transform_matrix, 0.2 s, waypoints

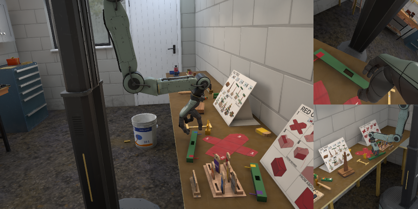R 413 83 75, 32 -3 -95, -93 16 -32, 49, tips 19 22 149, 31 90 150, 8 90 150, -13 48 80. Base. Camera 344 -1049 601, -10 94 -32, 99 9 -6
matrix: -0.158 -0.934 0.321 0.413 -0.987 0.158 -0.028 0.083 -0.024 -0.321 -0.947 0.075; gripper: 0.049; thumb: 0.019 0.022 0.149; index: 0.031 0.090 0.150; middle: 0.008 0.090 0.150; ring: -0.013 0.048 0.080
base: 0.000 0.000 0.000

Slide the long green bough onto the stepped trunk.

matrix: -0.152 -0.940 0.305 0.411 -0.988 0.146 -0.043 0.079 -0.004 -0.308 -0.951 0.072
